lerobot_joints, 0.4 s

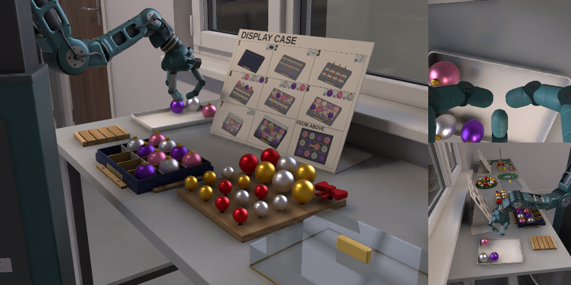R joints 46 17 92 -26 -73 -142, 369 -369 79, 3 -7 -100, -11 99 -8, 17, tips 0 -17 136, 14 8 136, -15 9 137. Torso joints 713. Base. Camera -1078 -404 449, 94 -3 -33, -4 -100 -3
{"j1.pos": 45.9, "j2.pos": 17.0, "j3.pos": 92.0, "j4.pos": -25.6, "j5.pos": -72.6, "j6.pos": -142.2, "grip.pos": 12, "thumb_x.pos": 0.0, "thumb_y.pos": -17.0, "thumb_z.pos": 136.3, "index_x.pos": 14.4, "index_y.pos": 8.3, "index_z.pos": 136.1, "middle_x.pos": -15.0, "middle_y.pos": 8.7, "middle_z.pos": 136.6, "t1.pos": 713.3, "forward.pos": 0.0, "left.pos": 0.0, "turn_left.pos": 0.0}

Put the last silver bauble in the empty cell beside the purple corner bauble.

{"j1.pos": 40.7, "j2.pos": 31.5, "j3.pos": 67.9, "j4.pos": -20.0, "j5.pos": -58.4, "j6.pos": -150.9, "grip.pos": 12, "thumb_x.pos": 0.0, "thumb_y.pos": -17.1, "thumb_z.pos": 136.3, "index_x.pos": 14.4, "index_y.pos": 8.6, "index_z.pos": 136.1, "middle_x.pos": -15.4, "middle_y.pos": 9.0, "middle_z.pos": 136.5, "t1.pos": 713.3, "forward.pos": 0.0, "left.pos": 0.1, "turn_left.pos": 0.0}
